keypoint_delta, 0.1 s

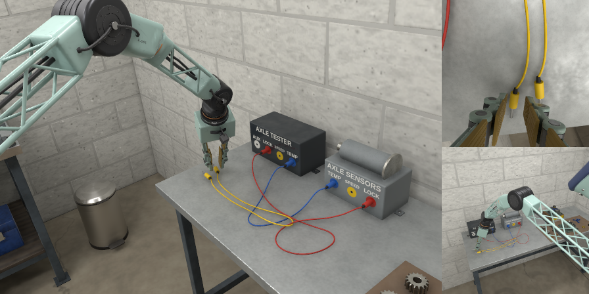R -103 737 1251, -10 93 35, -96 0 -27, 30. Base. Camera 786, -5 47 88, 99 11 0

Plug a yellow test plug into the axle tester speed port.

R500518499500500502500500502 B500500500
